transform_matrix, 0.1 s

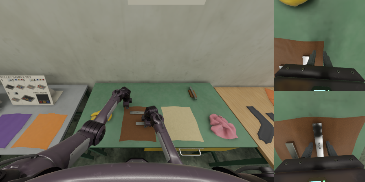R 435 -69 895, 0 14 -99, -100 0 0, 45. L 587 86 913, 0 -1 -100, 100 -2 0, 24. Base. Head 0 49. Camera 134 0 1653, 66 0 -75, 0 -100 0
right matrix: 0.003 -1.000 0.000 0.435 -0.990 -0.003 0.142 -0.069 -0.142 0.000 -0.990 0.895; gripper: 0.045
left matrix: 0.019 1.000 -0.004 0.587 1.000 -0.019 -0.008 0.086 -0.009 -0.004 -1.000 0.913; gripper: 0.024
base: 0.000 0.000 0.000
head: -0.002 0.849

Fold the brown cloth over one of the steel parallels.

right matrix: 0.003 -1.000 0.000 0.440 -0.990 -0.003 0.142 -0.074 -0.142 0.000 -0.990 0.916
left matrix: 0.019 1.000 -0.004 0.587 1.000 -0.019 -0.009 0.087 -0.009 -0.004 -1.000 0.913
head: -0.004 0.847
